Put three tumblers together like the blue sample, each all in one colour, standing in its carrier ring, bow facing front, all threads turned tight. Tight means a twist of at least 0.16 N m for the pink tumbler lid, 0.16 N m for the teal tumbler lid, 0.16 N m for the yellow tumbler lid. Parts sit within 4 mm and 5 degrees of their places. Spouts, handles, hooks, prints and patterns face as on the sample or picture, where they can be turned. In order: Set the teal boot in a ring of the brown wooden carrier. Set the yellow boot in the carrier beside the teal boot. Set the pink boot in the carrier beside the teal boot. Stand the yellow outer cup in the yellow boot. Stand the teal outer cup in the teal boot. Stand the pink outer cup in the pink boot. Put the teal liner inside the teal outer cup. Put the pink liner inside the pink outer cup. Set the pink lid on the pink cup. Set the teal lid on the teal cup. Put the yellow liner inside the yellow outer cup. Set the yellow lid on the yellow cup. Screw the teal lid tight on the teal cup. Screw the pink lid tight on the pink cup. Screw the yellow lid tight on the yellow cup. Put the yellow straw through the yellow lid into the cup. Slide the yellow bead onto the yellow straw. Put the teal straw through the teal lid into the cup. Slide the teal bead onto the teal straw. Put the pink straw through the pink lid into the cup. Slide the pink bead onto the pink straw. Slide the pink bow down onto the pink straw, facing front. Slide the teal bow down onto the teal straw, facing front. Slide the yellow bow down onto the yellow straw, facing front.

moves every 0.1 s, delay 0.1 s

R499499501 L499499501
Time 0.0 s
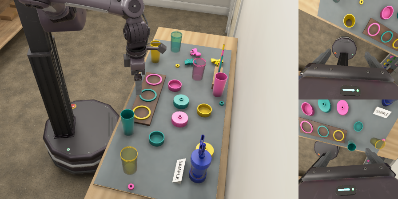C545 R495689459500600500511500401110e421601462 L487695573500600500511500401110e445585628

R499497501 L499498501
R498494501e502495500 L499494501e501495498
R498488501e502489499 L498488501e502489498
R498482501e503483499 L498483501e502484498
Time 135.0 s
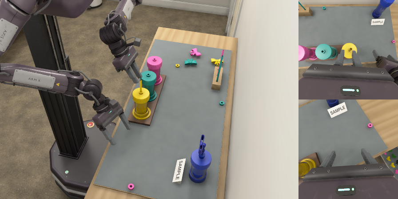C545 R480735432546582467442500418083e377650432 L495703481546587481464499407024e482664580

L519497544500493503500
L525503548500492503500
L526506548500492503500
L527509547501492503500
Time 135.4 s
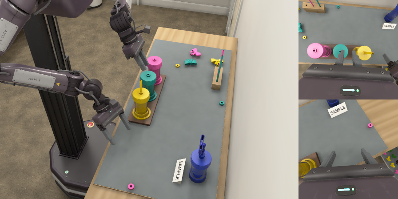C545 R480735432546582466442499418083e377650432 L503702500544589486474497403024e476665596

L527511546501492502516
L527513545500492502500
L528514545500492502500
L528516545501492502500
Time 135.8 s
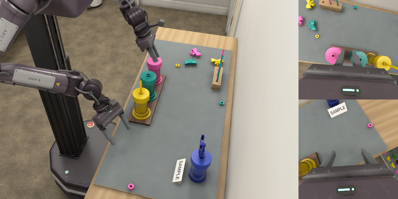C545 R480735432546582466442500418083e377650432 L515708521541591491486497401024e461666609

L528518544501492502500
L527520543501491502500
L527522542501491502500
L526524541500492502500
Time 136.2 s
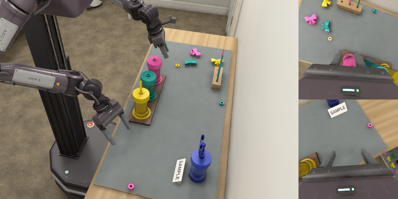C545 R480735432546582466442499418083e377650432 L527716540538592497499498400040e444668608

L525527539500492502500e492505487
L524531537501491501500e503503492
L523534534501491501500e508503493
L516537527501492501500
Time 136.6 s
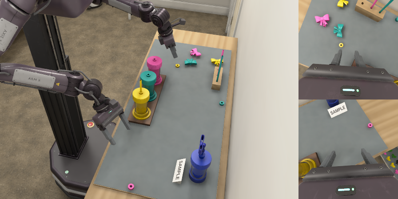C545 R480735432546582466442499419083e377650432 L538729557536593503512499401040e440670602

L512536520501493501500
L506528512500495501500
L502518504500497500500
L499509501
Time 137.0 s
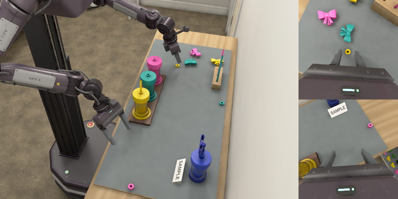C545 R480735432546582466442499419083e377650432 L542744565533594506521499402040e444671599

hold
hold
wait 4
L500499499
hold
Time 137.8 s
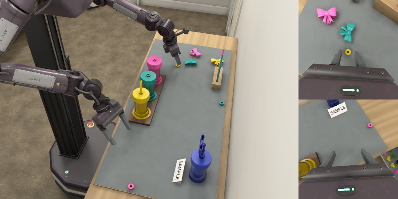C545 R480735432546582466442499418083e377650432 L542745565533594507521500402040e445671599

hold
hold
L500508501
L501516500500500500471
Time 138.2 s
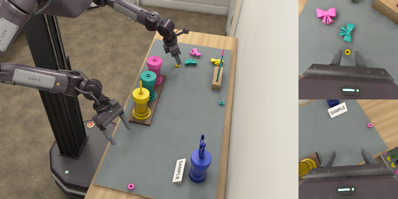C545 R480735432546582466442499418083e377650432 L543745564534594507521500402040e445671599

L501518500
L500514500
L499508500
hold
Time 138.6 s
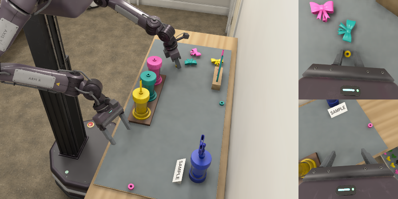C545 R480735432546582466442499418083e377650432 L543753564533594507521500402025e447672598

hold
hold
L499490501500501500500
L498478499500503501500
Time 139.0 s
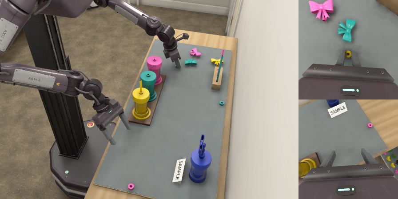C545 R480735432546582466442499419083e377650432 L543752564533594507521500402020e448672598

L495466493500506501500
L492458486500509501500
L488456480500510501500
L484458474500510501500
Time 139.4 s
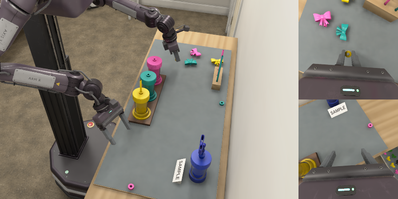C545 R480735432546582466442499419083e377650432 L541737560533594503510500401020e444671599

L482461468500510501500
L481465465500511501500
L479468463500511501500
L478470462500511501500
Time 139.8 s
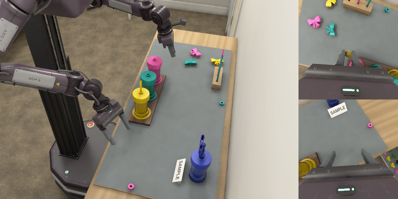C545 R480735432546582466442499419083e377650432 L533720545532595498494500400020e441672597

L477473460499511500500
L477475459499511500500
L477477459499510500500
L476479457499510500500
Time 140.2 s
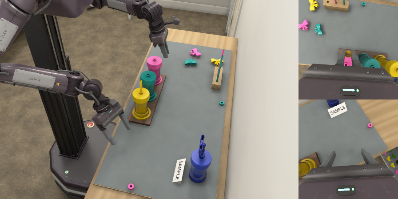C545 R480735432546582466442499419083e377650432 L524708527531595493478500402020e444672595

L475481457500511500500
L475482457499511500500
L475484456499511500500
L474485455499511500500
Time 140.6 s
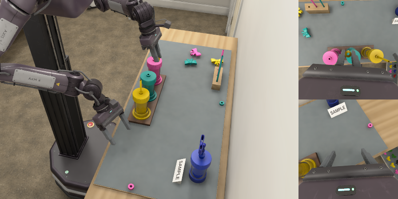C545 R480735432546582466442499419083e377650432 L513700507530595487462499407020e451673589

L475488456499511499500
L476491459499510499500
L479495465499508500500
L482498471499507500500
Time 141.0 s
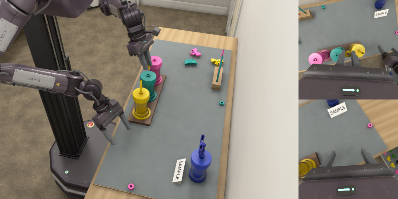C545 R480735432546582466442499419083e377650432 L503695488528594482448500414020e458673579

L486501479499506499500
L491504486499504499500
L494506491500503500500
L495506494500503500500
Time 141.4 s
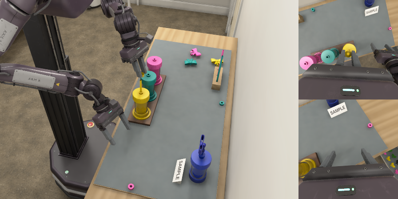C545 R480735432546582466442499418083e377650432 L498697478528594480442500419020e461673573

L497504497
hold
hold
hold
hold
